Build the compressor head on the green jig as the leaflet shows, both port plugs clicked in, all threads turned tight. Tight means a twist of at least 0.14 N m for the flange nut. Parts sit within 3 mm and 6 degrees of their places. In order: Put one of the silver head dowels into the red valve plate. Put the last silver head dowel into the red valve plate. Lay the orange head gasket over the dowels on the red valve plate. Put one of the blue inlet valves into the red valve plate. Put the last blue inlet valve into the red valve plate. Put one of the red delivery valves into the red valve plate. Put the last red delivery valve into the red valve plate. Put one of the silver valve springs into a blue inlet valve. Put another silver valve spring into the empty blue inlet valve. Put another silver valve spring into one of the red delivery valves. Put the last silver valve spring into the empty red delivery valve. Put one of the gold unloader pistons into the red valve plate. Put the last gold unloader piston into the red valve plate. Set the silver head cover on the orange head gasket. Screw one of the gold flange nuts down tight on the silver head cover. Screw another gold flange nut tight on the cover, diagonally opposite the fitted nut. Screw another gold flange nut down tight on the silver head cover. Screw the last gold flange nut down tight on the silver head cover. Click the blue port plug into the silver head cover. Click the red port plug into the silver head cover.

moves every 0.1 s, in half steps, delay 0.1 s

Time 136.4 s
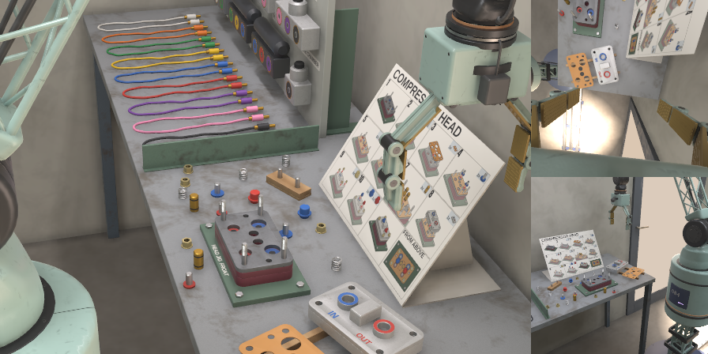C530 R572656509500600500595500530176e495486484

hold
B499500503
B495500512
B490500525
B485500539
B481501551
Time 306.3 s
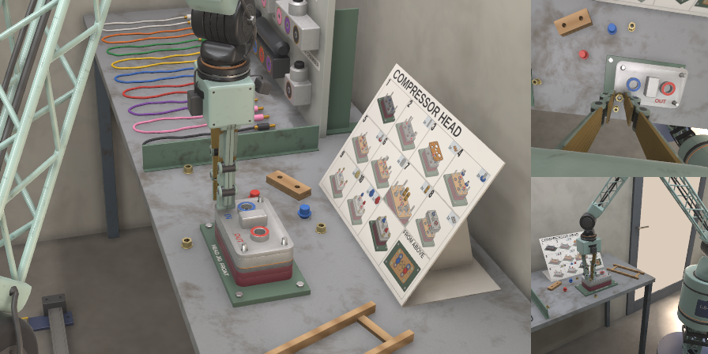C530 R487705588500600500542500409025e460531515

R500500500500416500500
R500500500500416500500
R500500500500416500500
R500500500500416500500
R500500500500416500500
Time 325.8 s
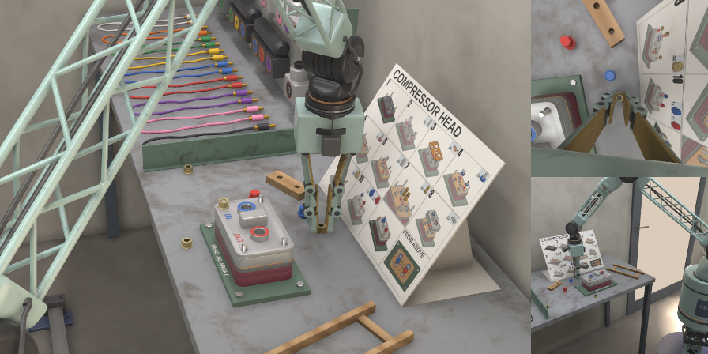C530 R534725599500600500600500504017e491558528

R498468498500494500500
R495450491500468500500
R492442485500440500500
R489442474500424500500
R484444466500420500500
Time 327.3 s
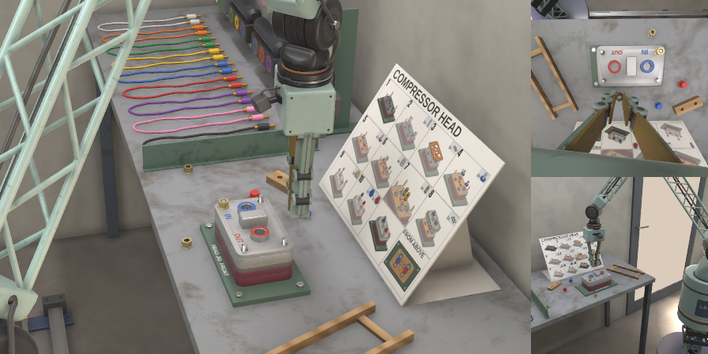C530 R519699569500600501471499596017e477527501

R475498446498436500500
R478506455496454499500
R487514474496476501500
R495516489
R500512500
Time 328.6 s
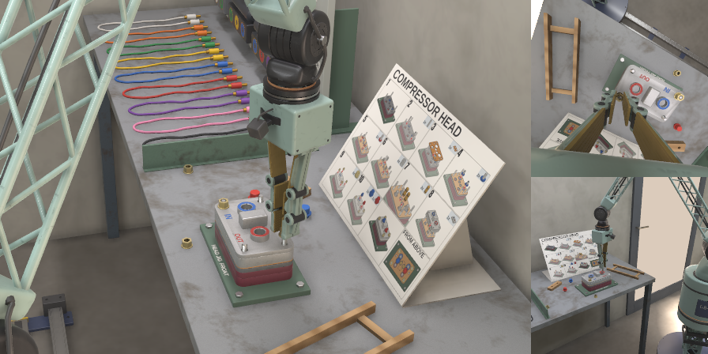C530 R515701559500600499440500580017e475524498

R500510500
R500512500
R500514500
R500510500
R500506500
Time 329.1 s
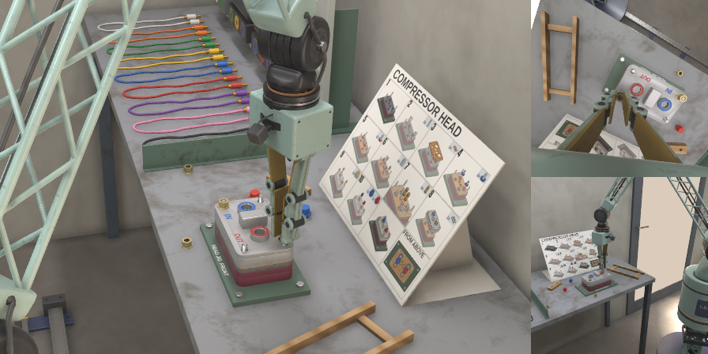C530 R515704559500600499440500580017e476526499

hold
hold
R500500500502534500500
R500500500502568500500
R500500500500584500500
R500500500500586500500
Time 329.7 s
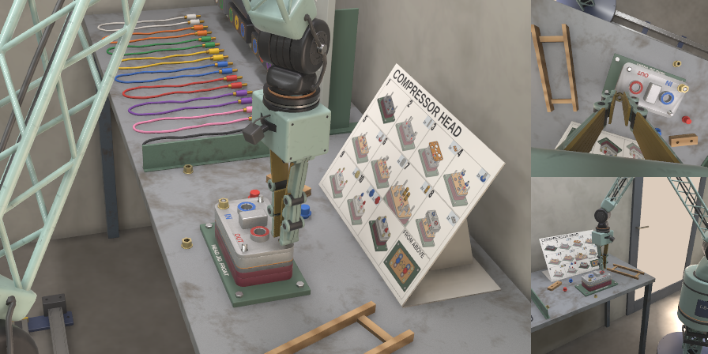C530 R515704559500600500467500594017e476526499

R500500500500586500500
R500500500500586500500
R500500500500584500500
R500500500500584500500
R500500500500584500500
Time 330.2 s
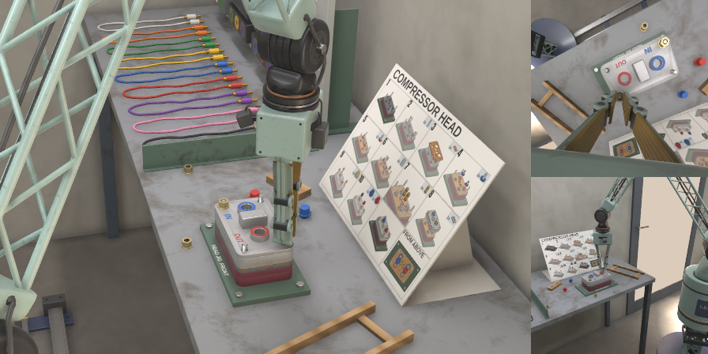C530 R515704559500600500542500591017e476525499

R500500500500584500500
R500500500500584500500
R500500500500584500500
R500500500500584500500
R500500500500584500500
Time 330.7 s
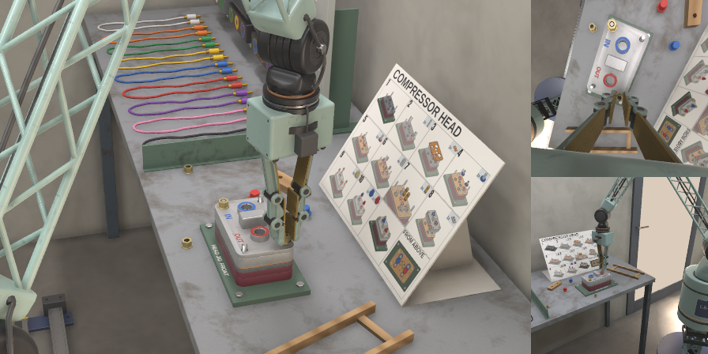C530 R515704559500600500593500536017e476525499

R500500500500586500500
R500500500500586500500
R500500500500584500500
R500500500500584500500
R500500500500584500500
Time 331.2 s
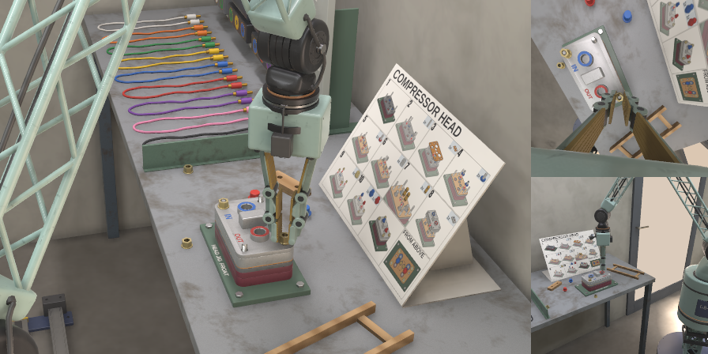C530 R515704559500600500592500461017e476526499

R500500500500584500500
R500500500500584500500
R500500500500586500500
R500500500500586500500
R500500500500584500500
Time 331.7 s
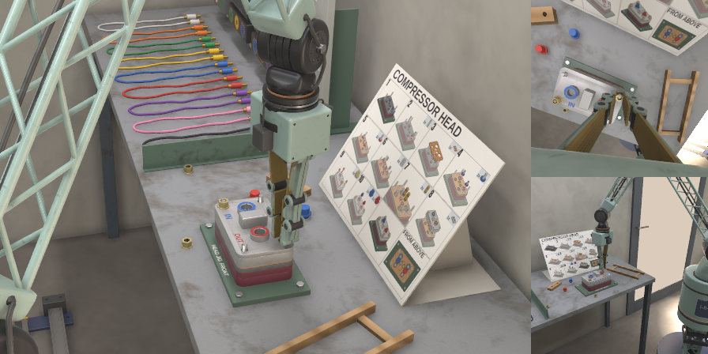C530 R515704559500600500538500408017e476526499

R500500500500584500500
R500500500500584500500
R500500500500586500500
R500500500502586500500
R500500500502584500500
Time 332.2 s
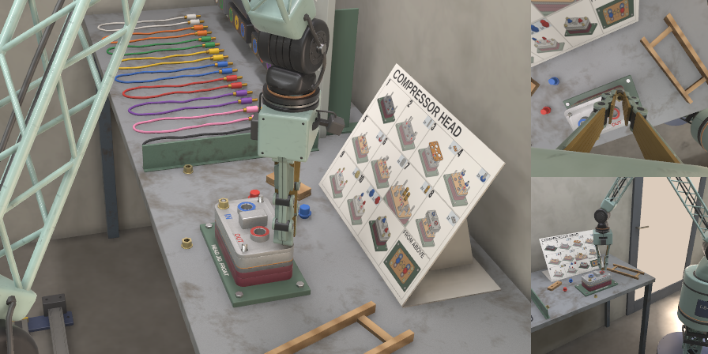C530 R515704559500600500463500407017e476526499

R500500500500584500500
R500500500500584500500
R500500500500586500500
R500500500500586500500
R500500502500580500500
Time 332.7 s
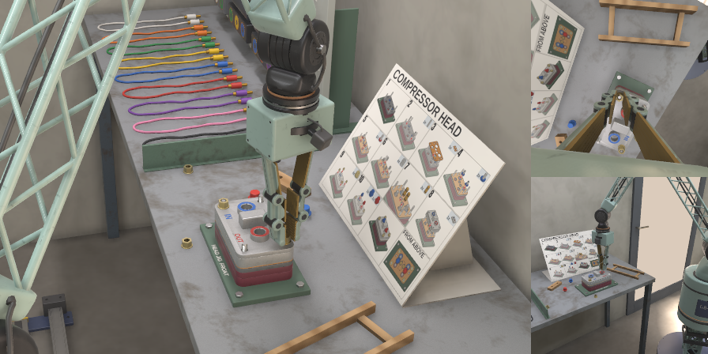C530 R515704559500600500409500459017e476526499

R500500500500562500500
R500500500500542500508
R500500500500516500500
R500500500500490500500
R500500500500460500500
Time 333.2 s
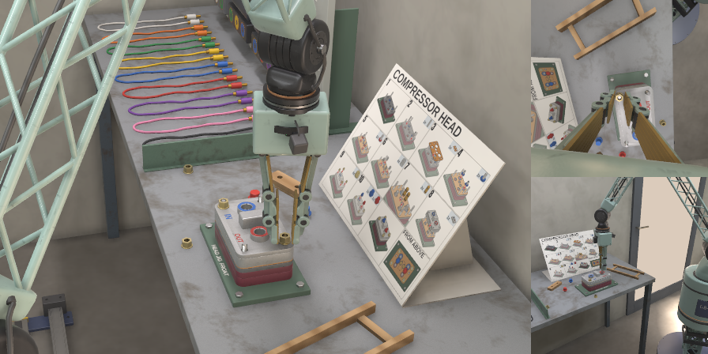C530 R515704559500600500400500497025e476526499

R500500500500436500500
R500500500500422500500
R500500500500418500500
R500500500500416500500
R500500500500414500500
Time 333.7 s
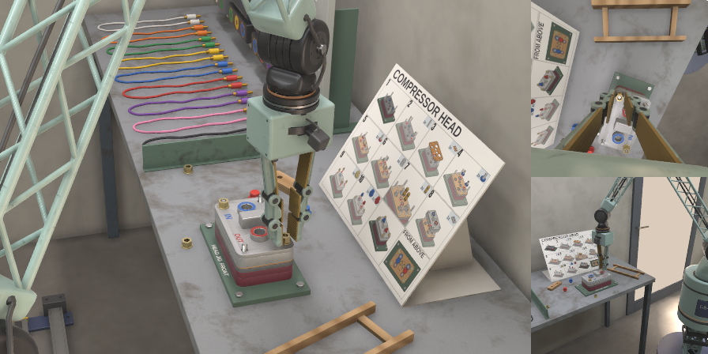C530 R515704559500600500420500440025e476526499

R500500500500414500500
R500500500500416500500
R500500500500416500500
R500500500500414500500
R500500500500416500500
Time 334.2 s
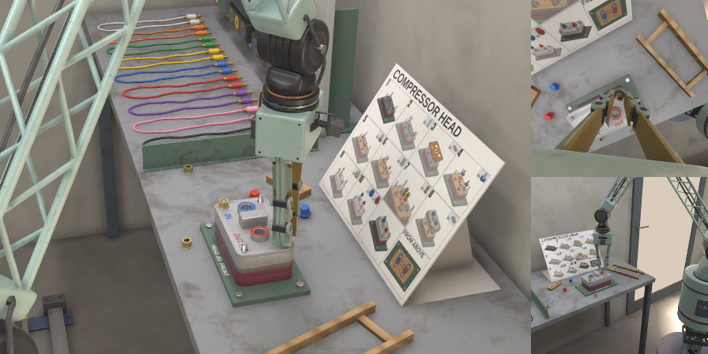C530 R515704559500600500485500401025e476526499

R500500500500416500500
R500500500500414500500
R500500500500414500500
R500500500500416500500
R500500500500416500500
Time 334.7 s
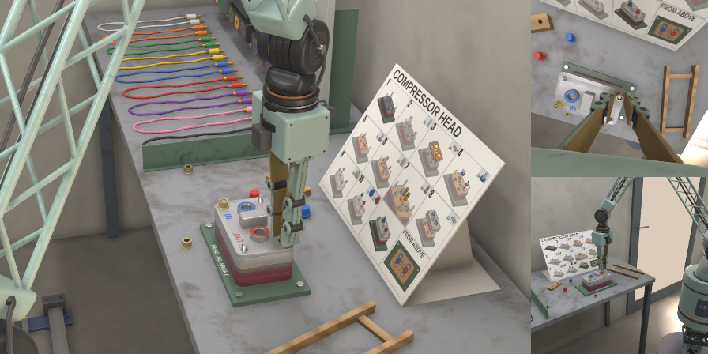C530 R515704559500600500559500419025e476526499

R500500500500416500500
R500500500500414500500
R500500500500416500500
R500500500500416500500
R500500500500416500500
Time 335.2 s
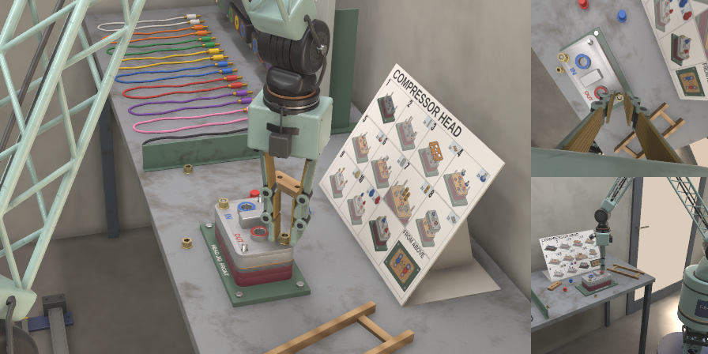C530 R515704559500600500598500482025e476526499

R500500500500414500500
R500500500500414500500
R500500500500416500500
R500500500500416500500
R500500500500416500500
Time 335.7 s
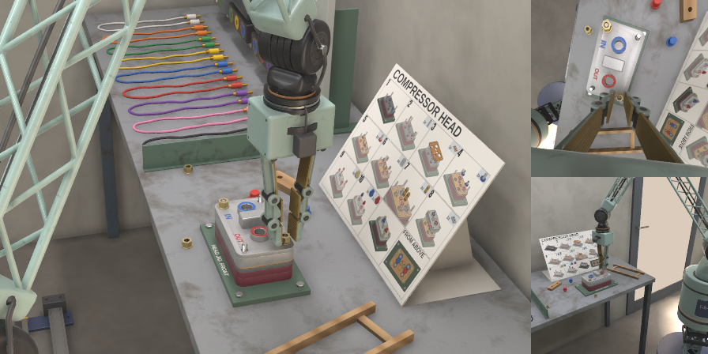C530 R515704559500600500583500556025e477526499

R500500500500414500500
R500500500500414500500
R500500500500416500500
R500500500500416500500
R500500500500416500500
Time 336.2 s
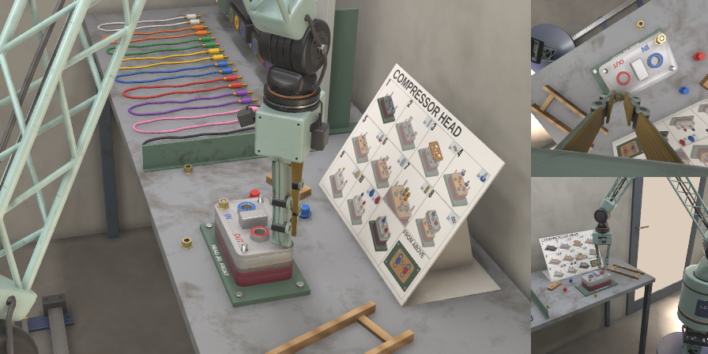C530 R515704559500600500520500598025e477526499

R500500500500414500500
R500500500500418500500
R500500500500438500500
R500500500502462500490
R500500500502488500500
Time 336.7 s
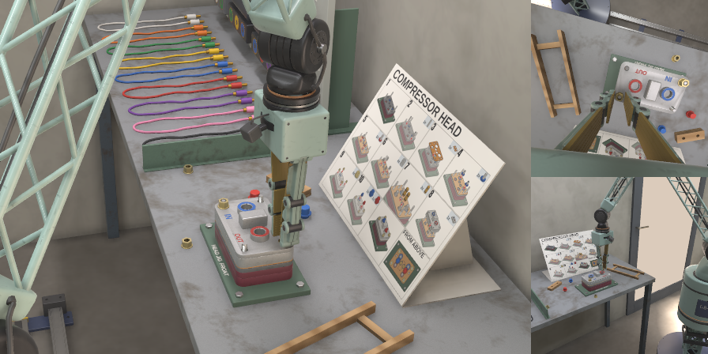C530 R515704559500600500455500589025e476526499

R500500500500510500500
R500500500500538500500
R500500500500562500500
R500500500500578500500
R500500500500584500497
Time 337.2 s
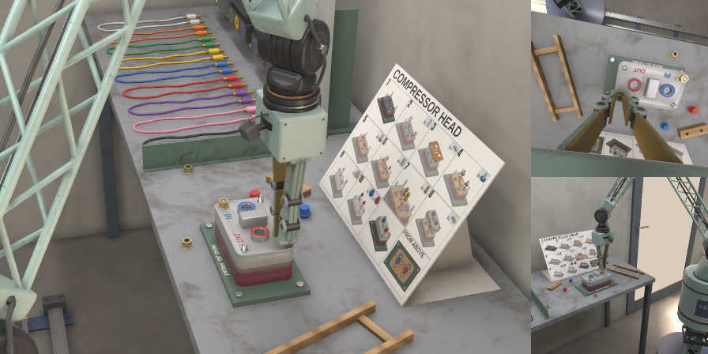C530 R515704559500600500481500598017e476526499

R500500500500586500500
R500500500500584500500
R500500500500584500500
R500500500500584500500
R500500500500586500500
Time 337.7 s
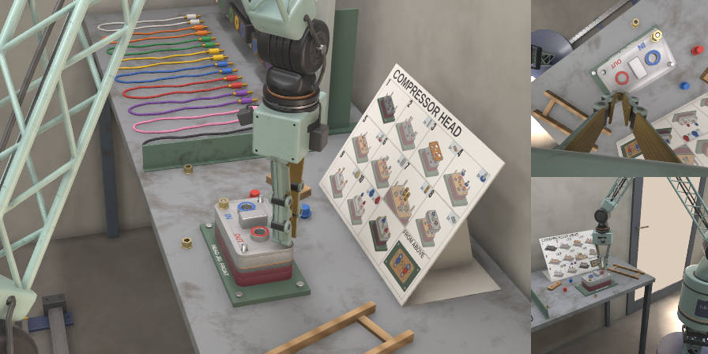C530 R515704559500600500555500584017e476526499

R500500500500586500500
R500500500500584500500
R500500500500584500500
R500500500500584500500
R500500500500584500500
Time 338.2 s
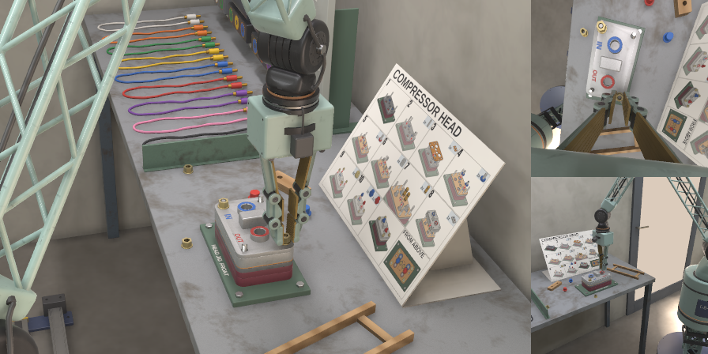C530 R515704559500600500598500522017e476526499

R500500500500586500500
R500500500500586500500
R500500500500584500500
R500500500500584500500
R500500500500584500500
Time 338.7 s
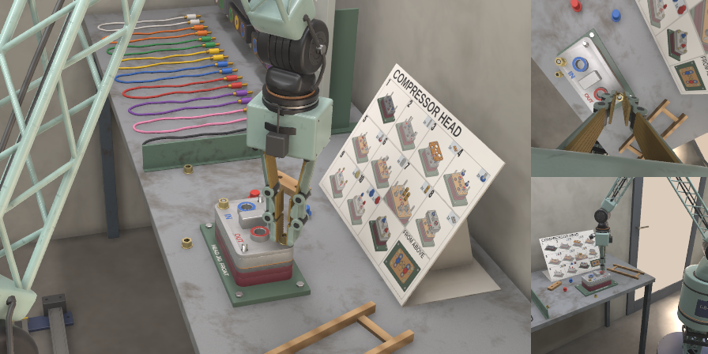C530 R515704559500600500585500448017e476526499

R500500500500586500500
R500500500500586500500
R500500500500584500500
R500500500500584500500
R500500500500584500500
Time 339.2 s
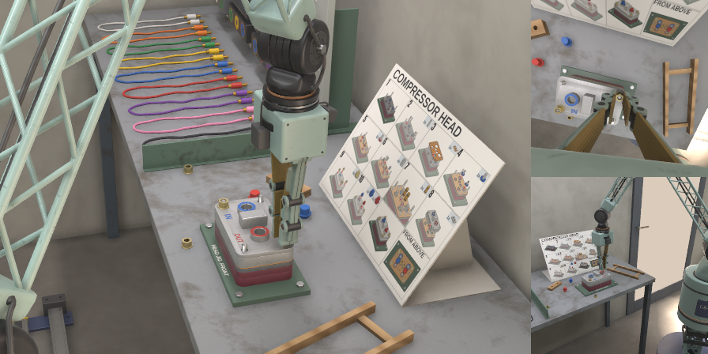C530 R515704559500600500524500403017e476526499

R500500500500584500500
R500500500500584500500
R500500500500586500500
R500500500500586500500
R500500500500584500500
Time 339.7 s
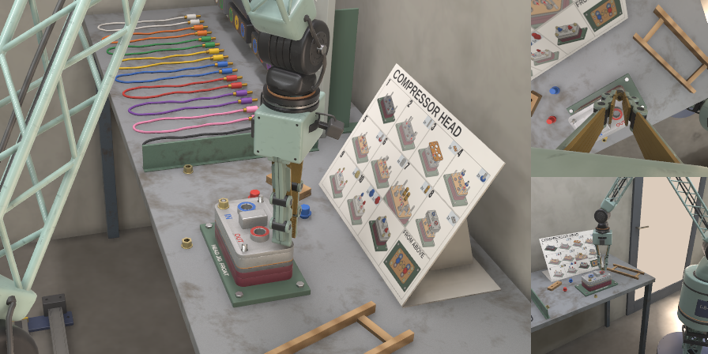C530 R515705559500600500450500414017e476526499

R500500500500584500500
R500500500500584500500
R500500500500586500500
R500500500500586500500
R500500500500574500500
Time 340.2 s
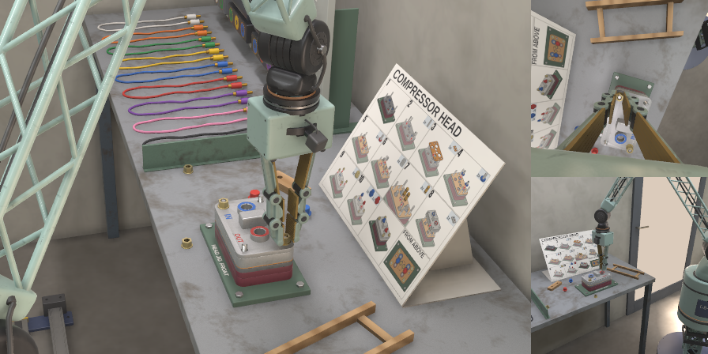C530 R515705559500600500404500473017e477526499

R500500500500544500500
hold
hold
R500500500500492500508
R500500500500484500500
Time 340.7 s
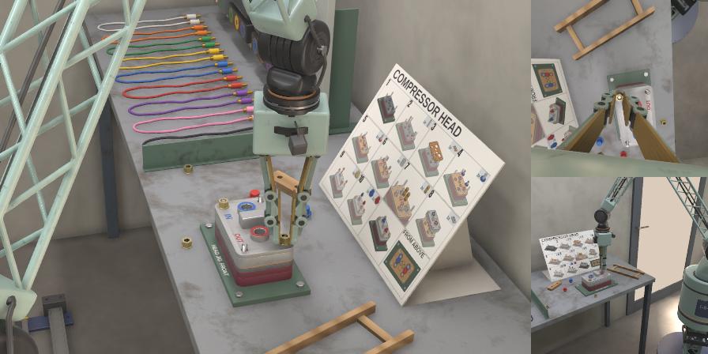C530 R515705559500600500400500500017e477526499

R500500500500462500500
R500500500500440500500
R500500500500424500500
R500500500500418500500
R500500500500416500500
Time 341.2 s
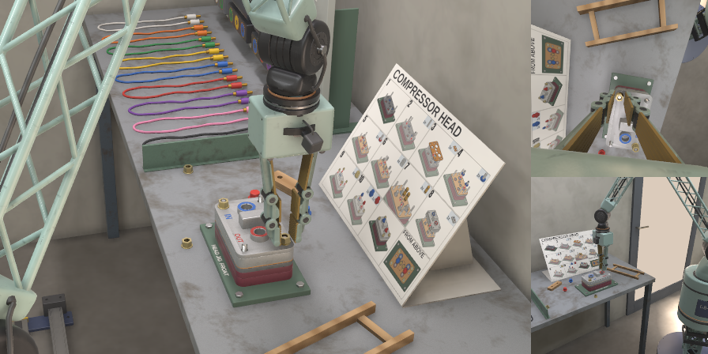C530 R515705559500600500411500454025e477526499

R500500500500414500500
R500500500500414500500
R500500500500416500500
R500500500500416500500
R500500500500416500500
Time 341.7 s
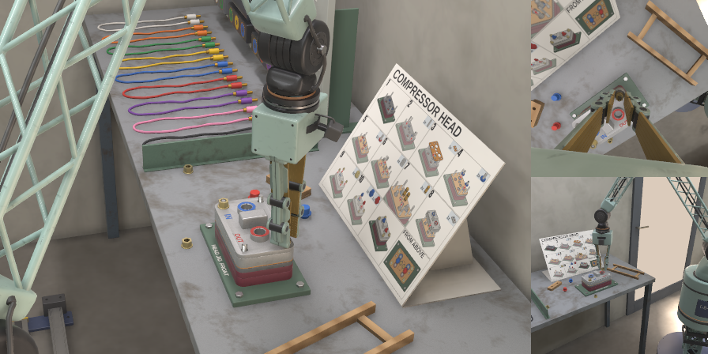C530 R515705559500600500468500405025e476526499

R500500500500416500500
R500500500500414500500
R500500500500414500500
R500500500500416500500
R500500500500416500500
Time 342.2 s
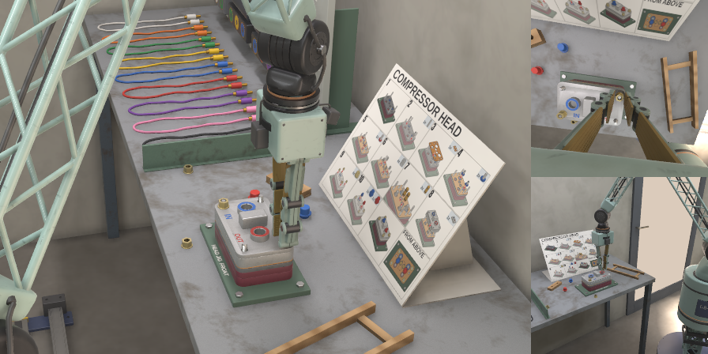C530 R515705559500600500544500410025e476526499

R500500500500416500500
R500500500500414500500
R500500500500414500500
R500500500500416500500
R500500500500416500500
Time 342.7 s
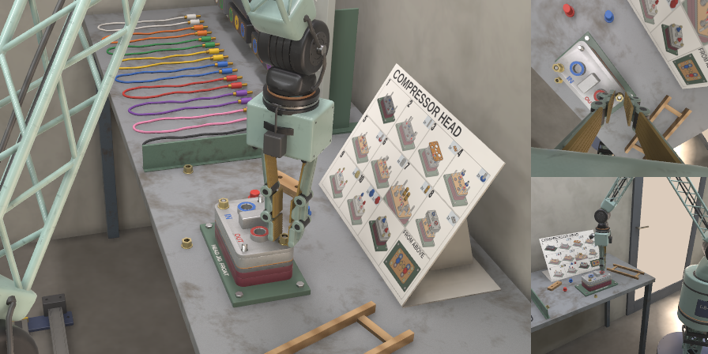C530 R515705559500600500594500466025e476526499

R500500500500414500500
R500500500500414500500
R500500500500416500500
R500500500500416500500
R500500500500416500500
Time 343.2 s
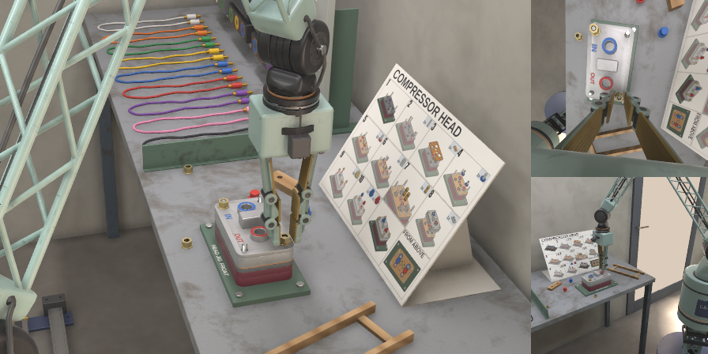C530 R515705559500600500591500542025e476526499

R500500500500416500500
R500500500500416500500
R500500500500414500500
R500500500500414500500
R500502500500416500500
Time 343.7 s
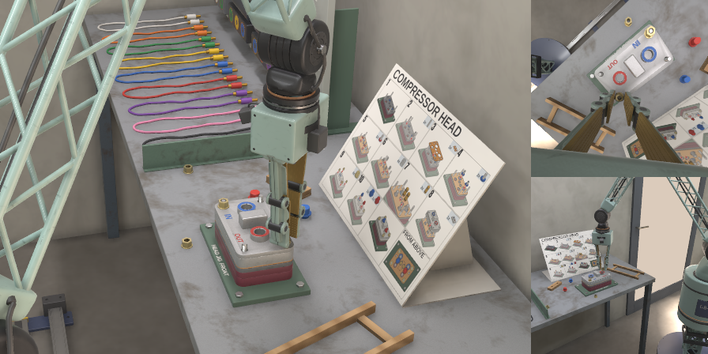C530 R515705559500600500536500593025e476526499

R500500500500416500500
R500500500500414500500
R500500500500416500500
R500500500500436500500
R500500500500458500490
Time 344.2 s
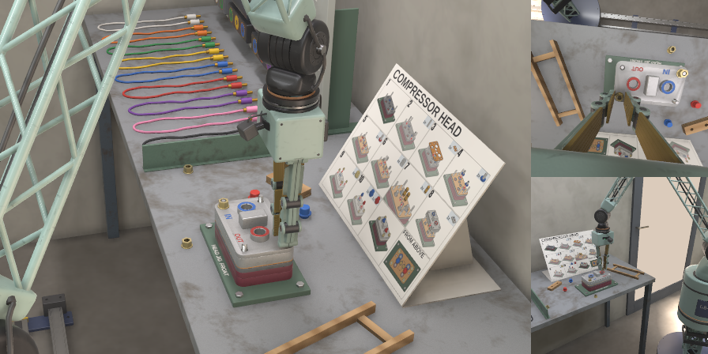C530 R515705559500600500462500592025e476526500

R500500500500484500500
R500500500500508500500
R500500500500538500500
R500500500500560500500
R500502500500576500500
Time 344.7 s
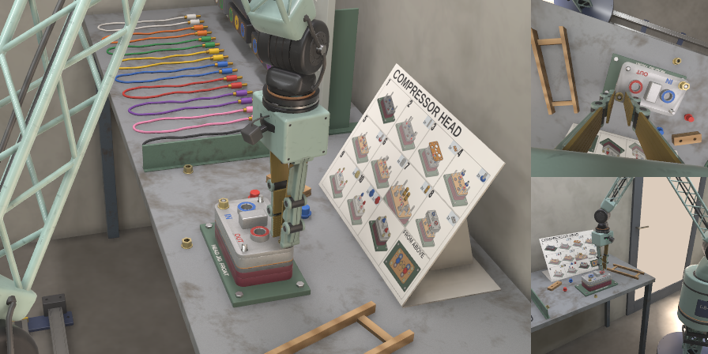C530 R515705559500600500467500594023e476526500

R500500500500582500500
R500500500500584500500
R500500500500584500495
R500500500500586500500
R500500500500586500500
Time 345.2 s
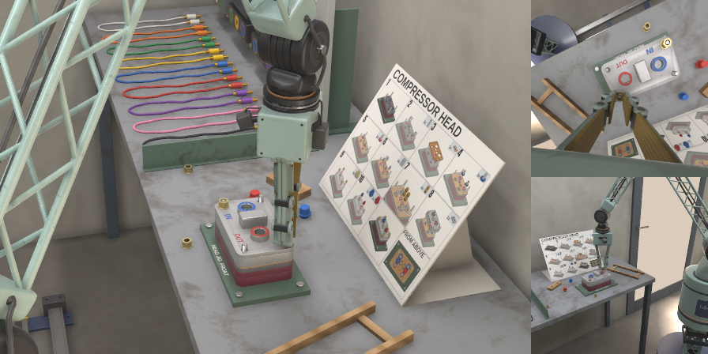C530 R515705559500600500540500592018e477526500

R500500500500584500500
R500500500500584500500
R500500500500584500500
R500500500500586500500
R500500500500586500500
